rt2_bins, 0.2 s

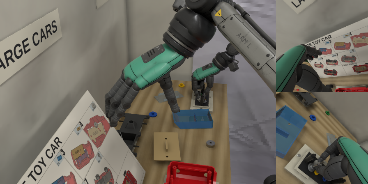R 206 -527 39, 3 -2 -100, 97 -23 4, 0, tips 15 35 124, 16 55 126, 7 44 66, -10 41 59, -22 41 54. L 510 -10 339, 0 0 -100, -100 0 0, 96, tips 15 12 123, 21 -106 124, 4 -106 125, -13 -107 122, -28 -104 102. Base. Camera 585 465 654, -12 -86 -50, -99 15 -3

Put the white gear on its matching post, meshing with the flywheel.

0 128 128 131 128 128 128 255 128 124 129 127 132 129 128 128 128 128 128 128 128 128 128 128 128 128 128 128 128 0 128 128 128 128 128 128 128 128 128 128 128 128 128 128 128 128 128 128
